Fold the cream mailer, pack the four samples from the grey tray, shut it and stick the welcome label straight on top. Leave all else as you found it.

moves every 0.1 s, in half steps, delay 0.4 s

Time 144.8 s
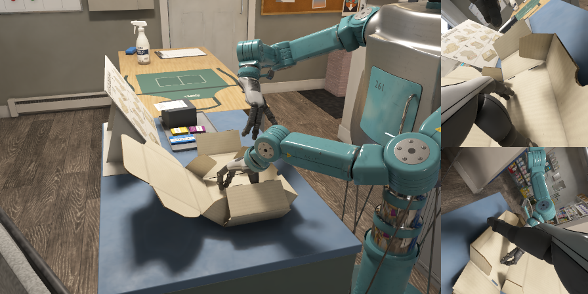C527 R519607497473596492524499403022t596556587i521612622m504575630e554577585 L514640461498600501571502430096t516509623i521394624m504393624e590585403

Rt507491489m500508499
Rt506493488m500508499
Rt506492487m500508498
Rt505491486m500508498
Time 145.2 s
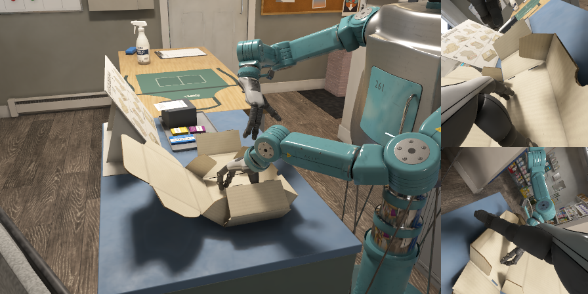C527 R519607497473596492524499403043t610539575i522609623m504585629e554577585 L514640461498600501571502430096t516509623i521394624m504393625e590585403

Rt504492487m500508498
Rt503493488m500508498
Rt502494491
Rt501497493 Lm501504502
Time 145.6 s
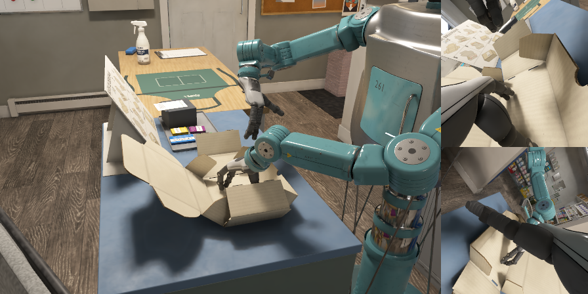C527 R519607497473596492524499403058t618529561i522609623m504596628e554577585 L514640461498600501571502430096t516509623i521394624m504394625e590585403

Rt501499496
hold
hold
hold
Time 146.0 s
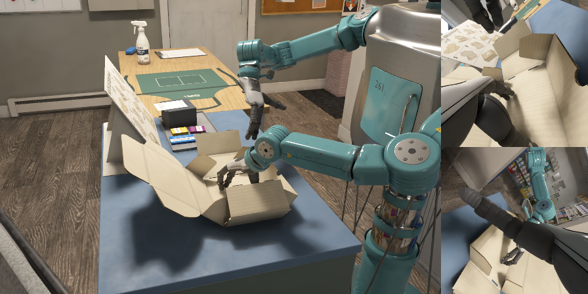C527 R519607497473596492524499403072t623520545i522609623m504605625e554577585 L514640461498600501571502430096t516509623i521394624m504394625e590585403

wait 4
Lt502498500m500504501
hold
hold
hold
Rt497494512
Rt482480541i500501500
Rt457472561i500498501
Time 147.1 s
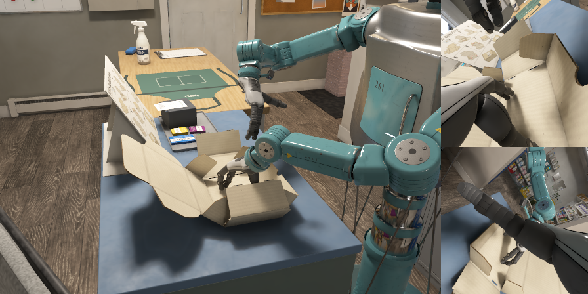C527 R519607497473596492524499403074t623519541i522609623m504606625e554577585 L514640461498600501571502430096t516509622i521394624m504393625e590585403

Rt429476561i500497501
Rt414488541
hold
Rt467501505
hold
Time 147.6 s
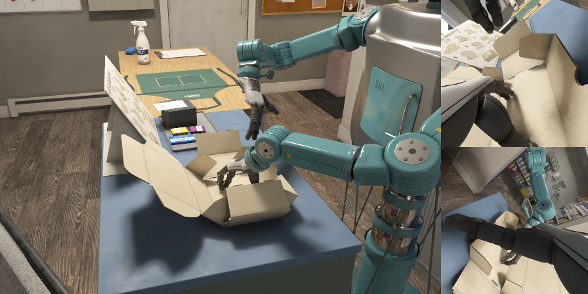C527 R519607497473596492524499403096t595494593i522608623m504606625e554577585 L514640461498600501571503430096t516509622i521394624m504393625e590585403

Rt494501500
hold
Rt497500500
Lm499505502
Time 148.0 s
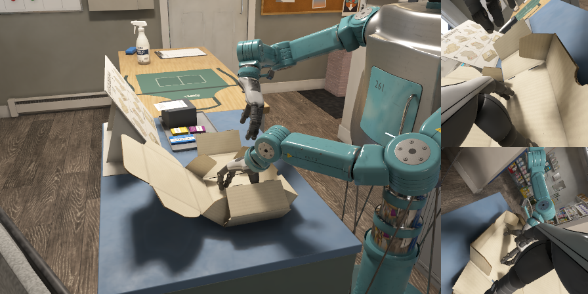C527 R519607497473596492524499403096t521487623i521606624m504606625e554577585 L514640461498600501571503430096t516509622i521394624m504393625e590585403

hold
hold
hold
hold
hold
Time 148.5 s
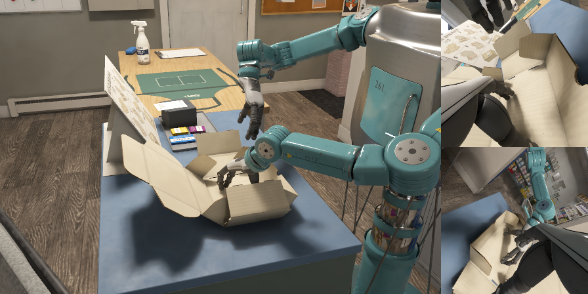C527 R519607497473596492524499403096t515488623i521606624m504606625e554577585 L514640461498600501571503430096t516509622i521394624m504394625e590585403

Lm500504501
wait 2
R497506500t500505501i500497501m500498500
R497510500t500512501i500489501m500493500
R499514498t500516501i500484501m500488500
R499514498t500514500i500487500m500488500
R499514498t500513500i500488500m500488500 Lm501505502
R497512500t500513500i500487500m500488500
R498512501t500506500i500493500m500488500
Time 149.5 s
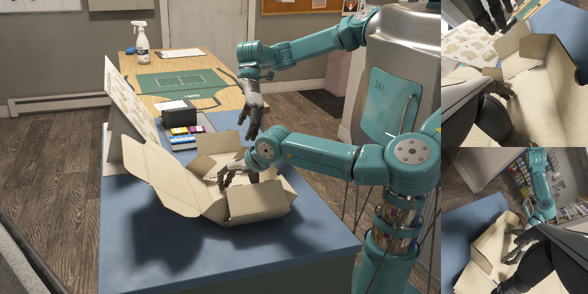C527 R519609497473596492524499403083t515499624i521595625m504599625e555578585 L514640461498600501571503430096t516509622i521394624m504394625e590585403

R498512501t500505500i500495500m500490500
R498514501t500503500i500497500m500495500
R499514498t500501500i500498500m500501500
R499514498t500508499i500494499m500498499 Lm500505501
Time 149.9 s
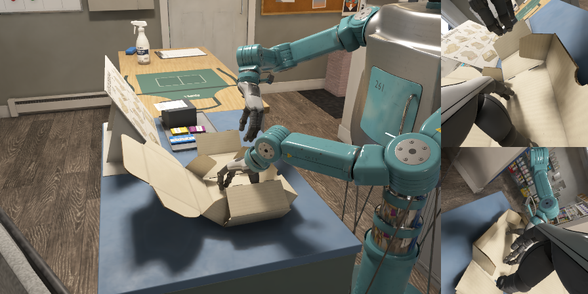C527 R519611497473596492524499403053t515514624i521580625m504583625e555579585 L514639461498600501571503430096t516509622i521394624m504394625e590585403

R497512500t499500500i500499500m500499500
R497512500t500506500i500496500m500496500e500498503
R499514498499500498500t500498501i500502501m500499501
R499514498
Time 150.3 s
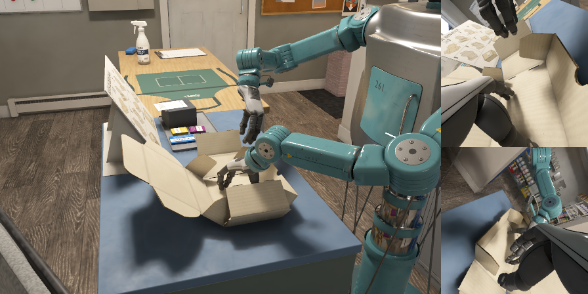C527 R519613497473596492524499403048t515516624i521577625m504579625e556580585 L514639461498600501571503430096t516509622i521394624m504394626e590585403

R497512500t500497500
R497512500
R498512501
R500510500
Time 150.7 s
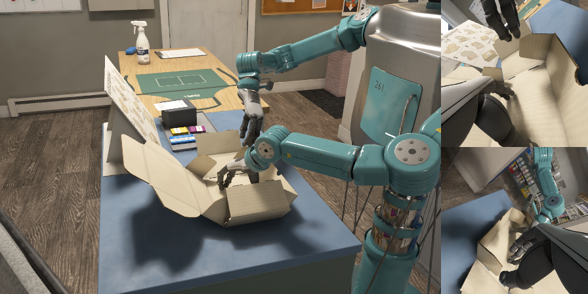C527 R519616497473596492524498403043t515518625i521576626m504577626e556580585 L514640461498600501571503430096t516509622i521394624m504394625e590585403

hold
hold
hold
hold
